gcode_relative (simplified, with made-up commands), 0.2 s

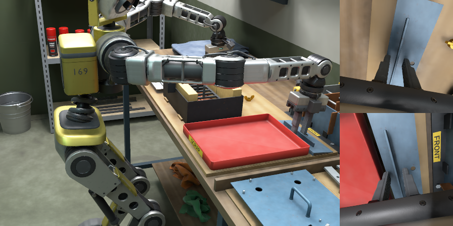R 564 -374 39, -12 0 -99, 99 1 -12, 26. L 554 225 36, 11 0 -99, -99 -1 -11, 26. Base. Camera -150 -1295 601, 27 86 -43, 96 -29 2

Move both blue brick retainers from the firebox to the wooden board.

T1 G91 G1 X0.1 Y-0.1 Z34.4
T2 G91 G1 X0.1 Y0.0 Z30.6
